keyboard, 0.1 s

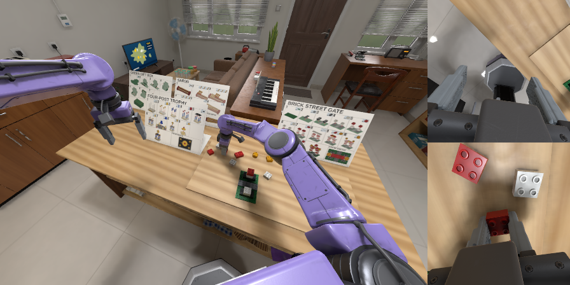R 66 633 569, 0 100 0, 31 0 95, 31. L -300 337 367, 0 100 0, 97 0 25, 94. Base. Camera 671, 0 70 71, 100 0 0

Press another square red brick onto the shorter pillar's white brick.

R> d7 r12 s19 x10
